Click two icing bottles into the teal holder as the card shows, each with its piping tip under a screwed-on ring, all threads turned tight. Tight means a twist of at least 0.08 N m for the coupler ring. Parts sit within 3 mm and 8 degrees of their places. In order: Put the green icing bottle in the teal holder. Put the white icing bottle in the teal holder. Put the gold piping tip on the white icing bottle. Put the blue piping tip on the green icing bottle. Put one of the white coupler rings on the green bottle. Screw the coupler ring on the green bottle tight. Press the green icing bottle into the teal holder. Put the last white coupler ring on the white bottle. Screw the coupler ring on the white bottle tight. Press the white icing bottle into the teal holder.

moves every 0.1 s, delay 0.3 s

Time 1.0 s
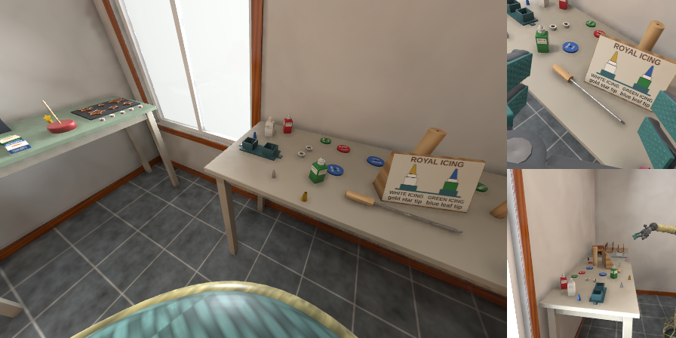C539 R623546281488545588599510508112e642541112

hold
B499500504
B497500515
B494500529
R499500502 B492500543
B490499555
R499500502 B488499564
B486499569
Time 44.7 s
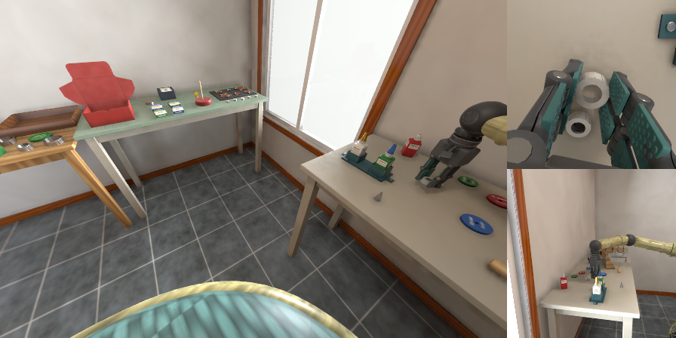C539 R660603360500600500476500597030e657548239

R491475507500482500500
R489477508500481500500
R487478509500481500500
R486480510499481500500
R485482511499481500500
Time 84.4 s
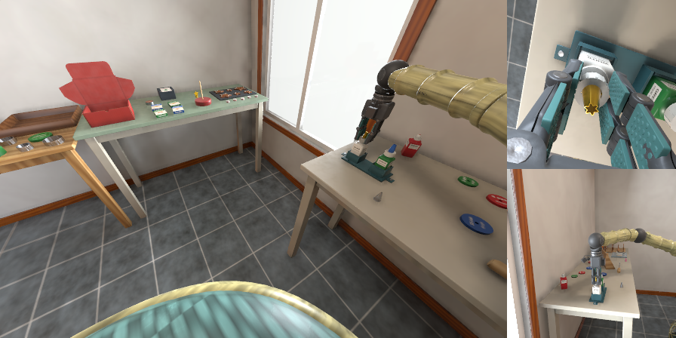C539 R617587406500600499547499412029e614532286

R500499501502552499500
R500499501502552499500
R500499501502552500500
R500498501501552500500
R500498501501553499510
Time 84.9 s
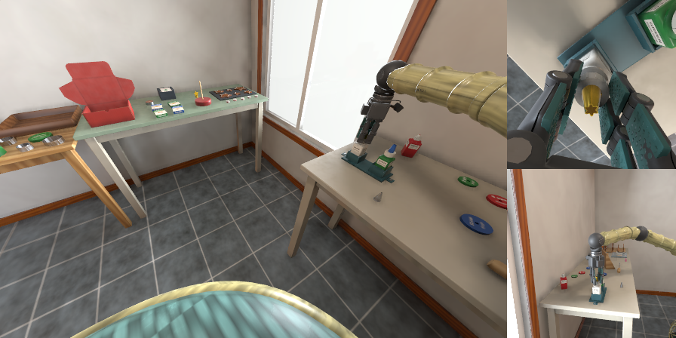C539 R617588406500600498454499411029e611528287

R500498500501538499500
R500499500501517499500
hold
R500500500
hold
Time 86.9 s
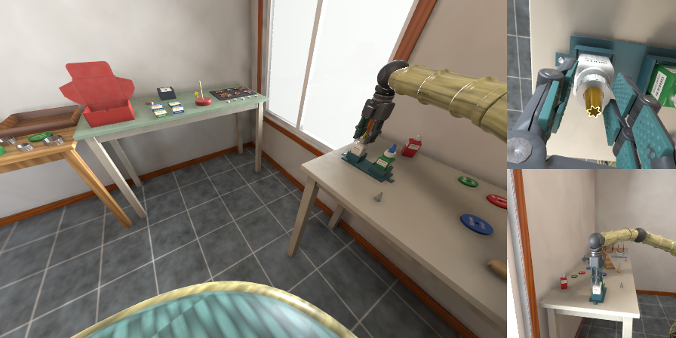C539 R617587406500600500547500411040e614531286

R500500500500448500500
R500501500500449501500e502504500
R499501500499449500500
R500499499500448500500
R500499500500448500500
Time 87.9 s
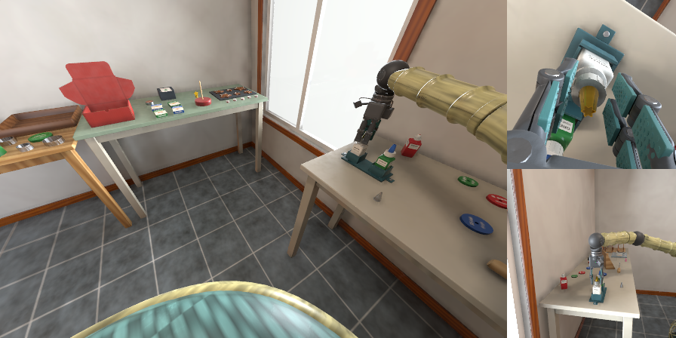C539 R617587406500600499566500575040e617538286

R499500501499449500500
R499500500500448500500
R500500499500448500500
R501500499500448500500
R499500501499448500500
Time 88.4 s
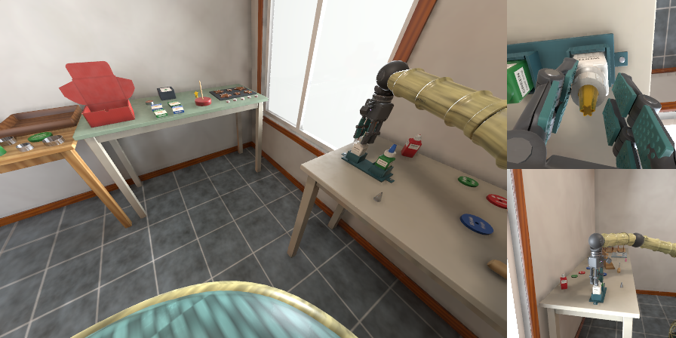C539 R617588406500600499476501597040e618541286

R499500501499450500500
R499500500500466500500
R500500499500486500500
hold
R499500500500500500484
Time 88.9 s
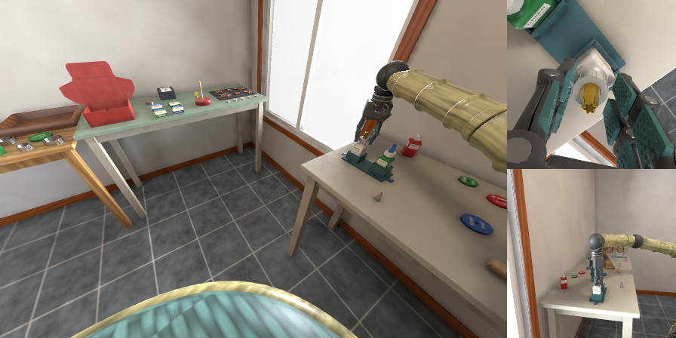C539 R617588406500600499408500539040e619543287

hold
hold
hold
hold
hold
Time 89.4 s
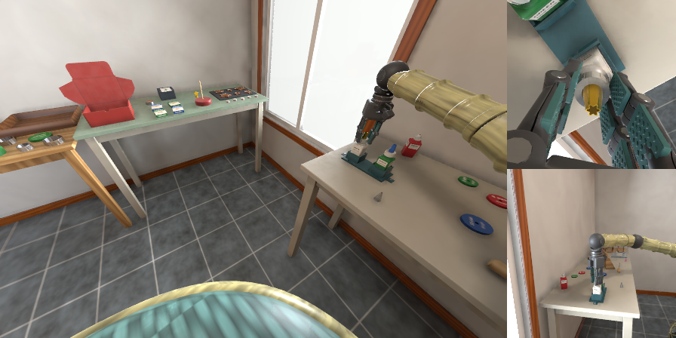C539 R617588406500600500406500533031e619543286

R500499500500522500490e495487499
R500499500500543500500
R500499500500551500500
R500500500500552500500
R500499500501552500500
R499499500501551500500e498491499
R500499500501552500500
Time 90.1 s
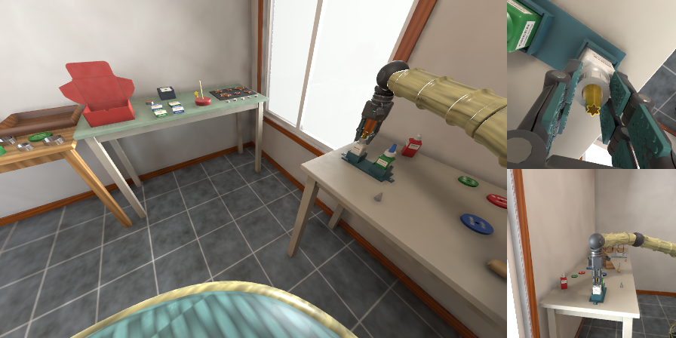C539 R617588406500600499433501574031e618539286

R500499501501552500500
R500499501501552500500
R500499501501552500500
R499499501501552500500
R500499501501551499500
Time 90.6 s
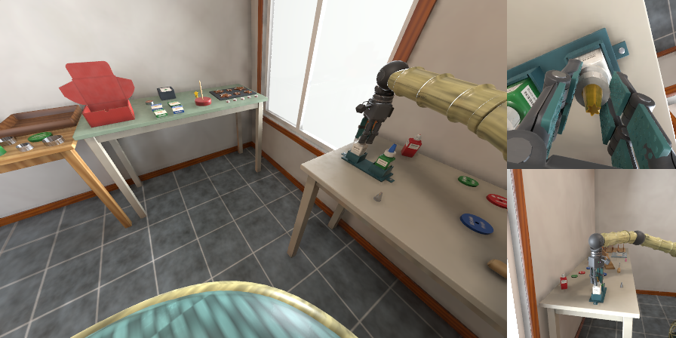C539 R617588406500600499523501597031e616536286

R500499501501551499500
R500499501502549499500
R500499500502548499500
R500499500501549500500
R500499501501551500500
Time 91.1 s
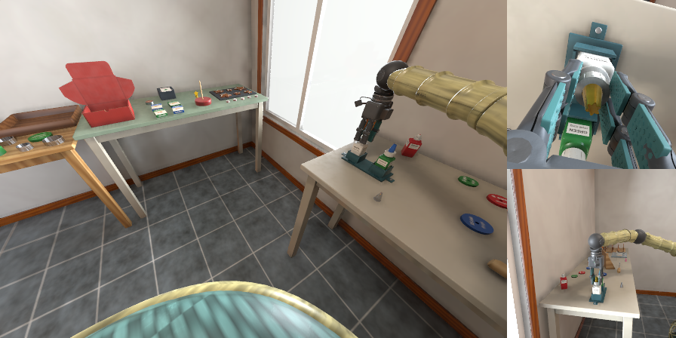C539 R617588406500600498593501536031e614533287

R500499501501552499500
R500499500501552499500
R500499500501552500500
R500499500501552500500
R500499500501553500500
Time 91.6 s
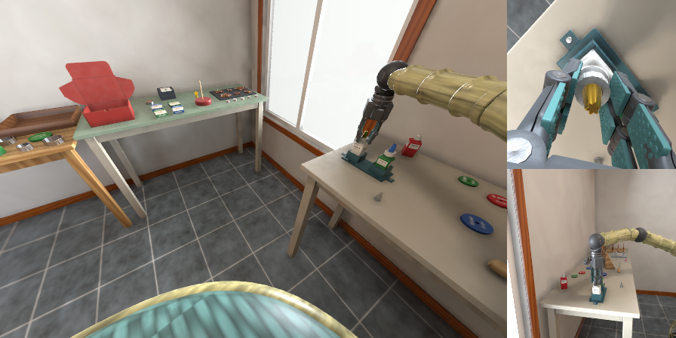C539 R617588406500600499585500447031e612530286

R499499501501554500500
R500499501501554500500
R500499501501554500500
R500499501502554500500
R500499501502555499500
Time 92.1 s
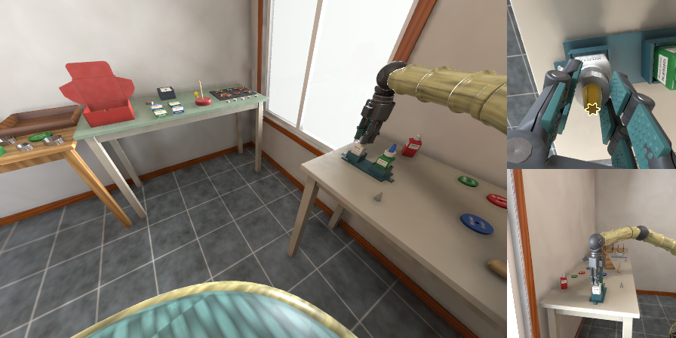C539 R617588406500600499503499400031e610526286

R500499501501555499500
R500498501501553499510e490488500
R500498500501536499509
R500499500501515500500
R500500500
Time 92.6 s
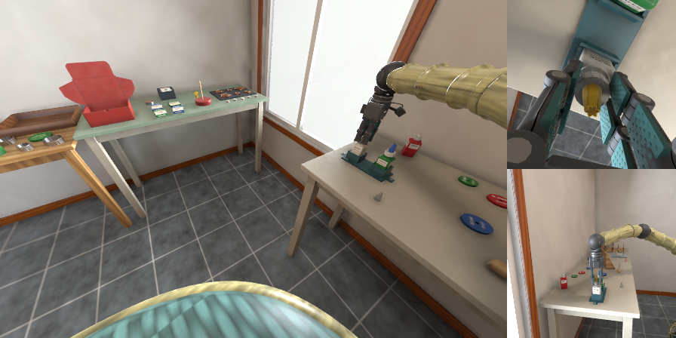C539 R617588406499600499417499445031e606523287

hold
hold
hold
hold
R500501500500478500500
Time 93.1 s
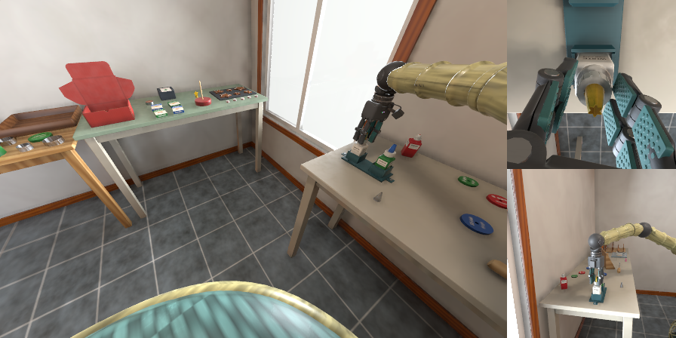C539 R617588406499600500403499475040e604521287

R500500500500456500500
R500500499500448500500
R500500499500448500500
R500500500500447500500
R500500500499447500500
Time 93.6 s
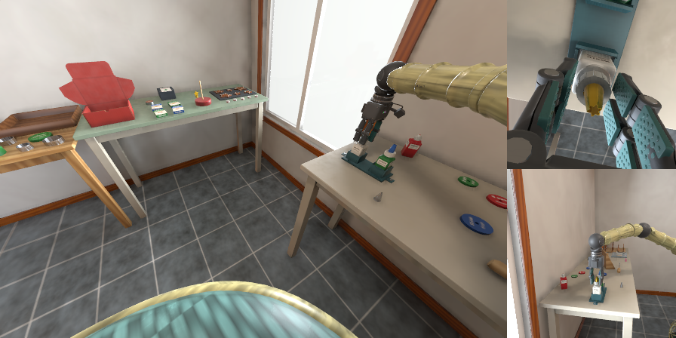C539 R617588406499600500416499446040e606522287

R500501500499447500500
R499501500500448500500
R500500500500448500500e504504498
R500500500500448500500
R500500500500447500500
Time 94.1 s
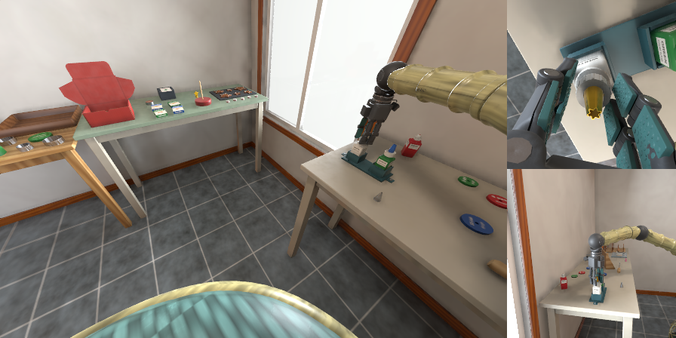C539 R617588406500600499499499400040e610527286

R500500500500447500500
R500499500500447500500
R499500500499448500500
R499501500499448500500
R500501500500447500500
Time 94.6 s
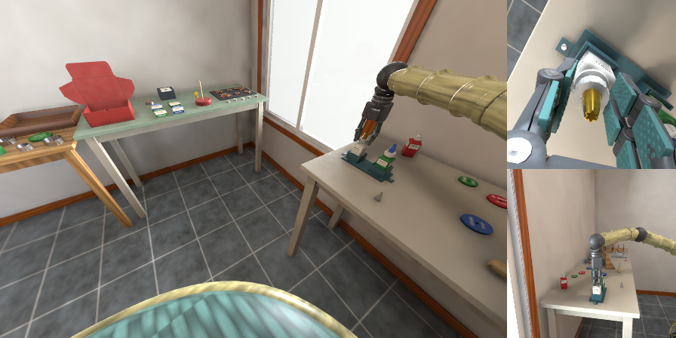C539 R617588406500600500582500443040e613530286

R500499499500447500500
R500499499499447500500
R500500500499447501500
R500501501499448501500
R500500500500448500500
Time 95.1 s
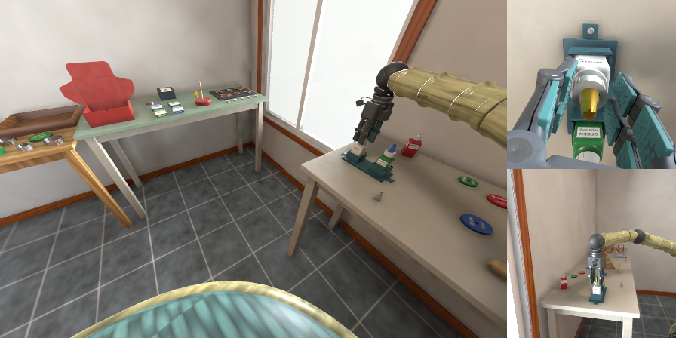C539 R617588406500600500593500537040e616534286

R499500500500448500500
R500500500500447500500
R500500500500447500500
R500499500500447500500
R499499500499448500500
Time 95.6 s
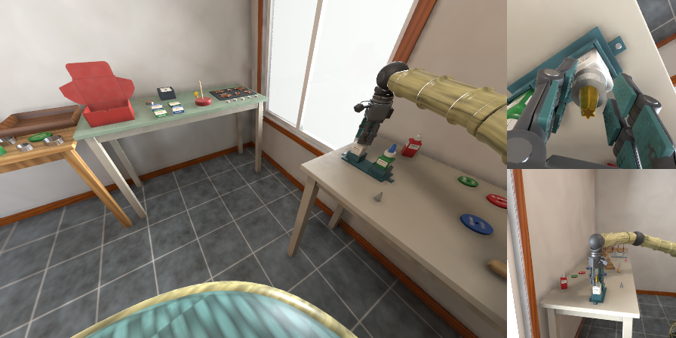C539 R617588406500600500521501598040e617538286

R499501500499448500500
R499501500500447500500
R500500500500448500500e501501500
R500499500500451500500
R499499500500469500500
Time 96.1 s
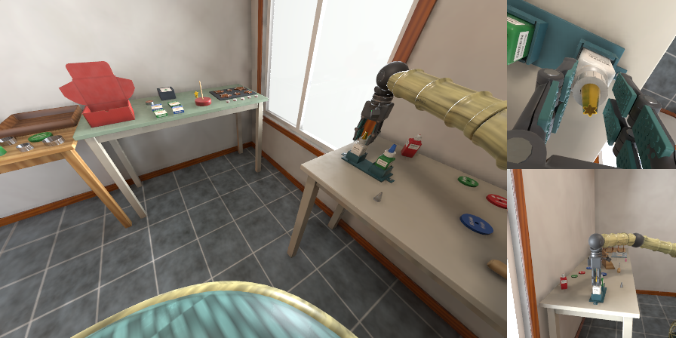C539 R617588406500600499430500572040e618541286

R500500500500489500500
hold
R499500500500500500484
hold
hold
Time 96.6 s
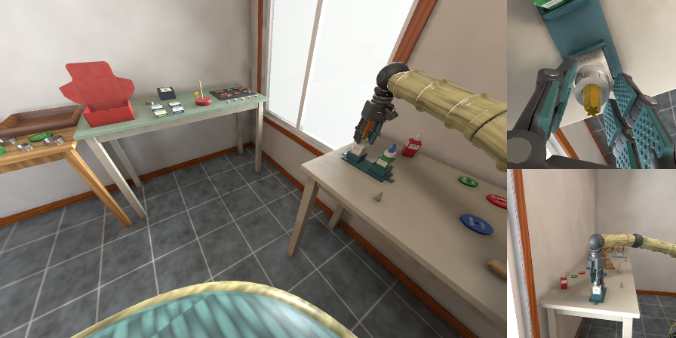C539 R617588406500600500401500513040e619542286

hold
hold
hold
R500499500500521500490
R500499500500542500500
R500499500500551500500
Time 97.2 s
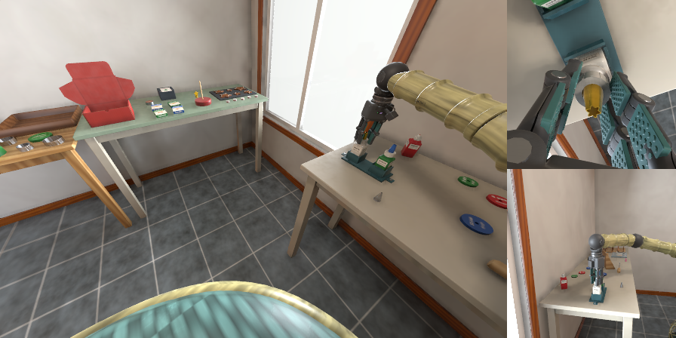C539 R617589406500600500401500513031e619542286

R499499500500551500500
R499499500500551500500
R499499500500551500500
R499499500501551500500
R499499500501551500500
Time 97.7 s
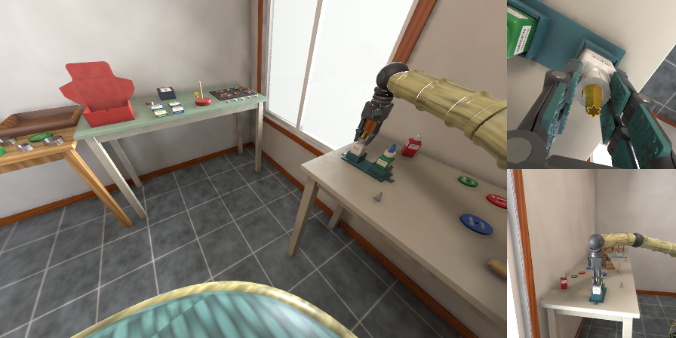C539 R617589406500600499439500579031e618541286

R500499500501551500500
R500499501501551500500
R500499501502551500500e498491498
R500499501502551500500
R500499501502552500500
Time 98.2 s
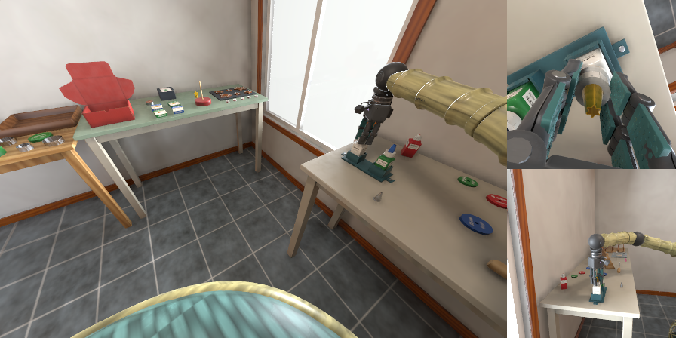C539 R617589406500600498529501596031e617538286

R500499501501553500500
R500499501501553499500
R500499501501553499500
R500499501502554499500
R500499501502554500500
